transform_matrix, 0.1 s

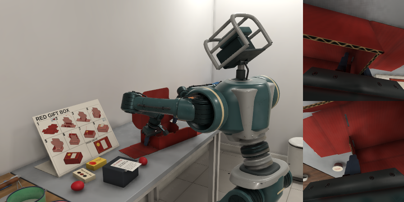R 555 -130 867, 34 0 -94, 0 100 0, 0. L 528 109 798, 40 0 -92, 0 100 0, 30. Base. Camera -603 1021 1390, 75 -62 -23, -64 -76 -2
right matrix: -0.941 0.005 0.338 0.555 0.006 1.000 0.003 -0.130 -0.338 0.004 -0.941 0.867; gripper: 0.000
left matrix: -0.918 -0.002 0.396 0.528 -0.002 1.000 0.001 0.109 -0.396 0.000 -0.918 0.798; gripper: 0.030
base: 0.000 0.000 0.000

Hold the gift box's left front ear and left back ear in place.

right matrix: -0.945 0.006 0.328 0.558 0.006 1.000 -0.003 -0.132 -0.328 -0.001 -0.945 0.858
left matrix: -0.913 -0.010 0.407 0.531 -0.004 1.000 0.015 0.113 -0.407 0.012 -0.913 0.785; gripper: 0.000
